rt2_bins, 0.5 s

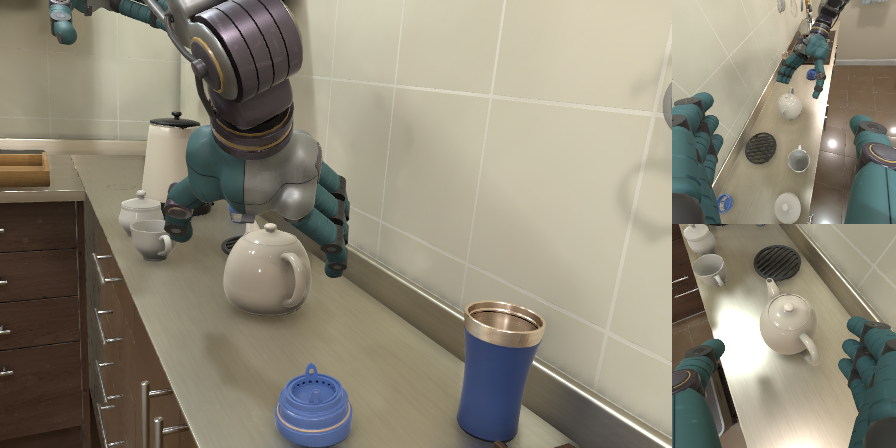R 798 -130 1040, 31 65 -70, 90 -44 -1, 186, tips 0 -108 232, 37 106 234, 0 106 235, -37 106 235. L 693 261 1316, 36 -82 -45, -93 -30 -20, 202, tips 0 120 232, 37 -117 234, 0 -117 234, -37 -117 234. Camera 519 -859 1266, 46 85 -25, 88 -46 8

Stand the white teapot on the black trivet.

0 132 128 127 128 128 140 20 128 128 128 128 128 128 128 128 128 128 128 128 128 128 128 128 128 128 0 128 128 128 128 128 128 128 128 128 128 128 128
